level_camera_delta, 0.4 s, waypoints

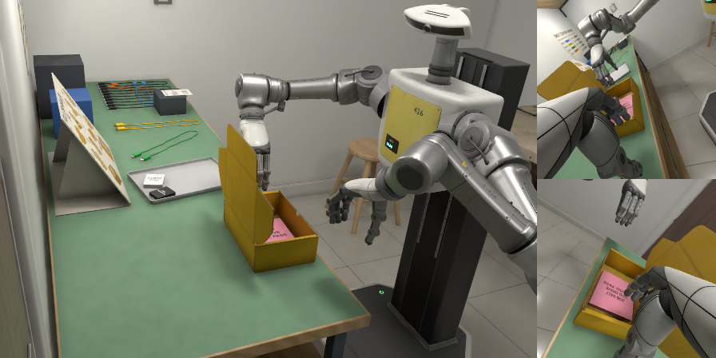R 15 587 1195, 0 100 -1, 17 -1 -99, 98, tips 9 -12 132, 25 102 135, 7 102 135, -11 105 131. L 226 555 920, -6 100 7, 62 9 -78, 69, tips 12 -9 134, 25 -94 136, 7 -94 135, -11 -94 131. Base. Camera 1510, 3 44 90, 100 -7 0

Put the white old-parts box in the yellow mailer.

R443504604501520499487t502513502i500498500m500498500r500495500 L500500501500500500499t500500500i500500500m500500501r500500500
